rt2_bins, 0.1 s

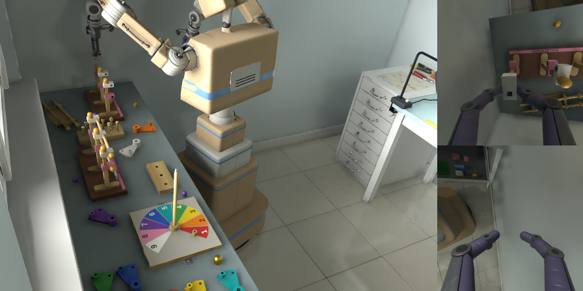R 421 -99 181, 37 -1 -93, 85 -40 34, 35, tips 0 -27 146, 0 25 146. L 521 374 245, 19 -3 -98, -93 33 -19, 17, tips 0 16 145, 0 -17 145. Base. Camera -1153 1243 1051, 55 -59 -58, -68 -72 9

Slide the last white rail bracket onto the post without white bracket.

0 128 128 128 128 128 128 184 128 128 128 128 128 128 130 127 126 128 131 128 251 128 128 128 128 128 128 128 128 128
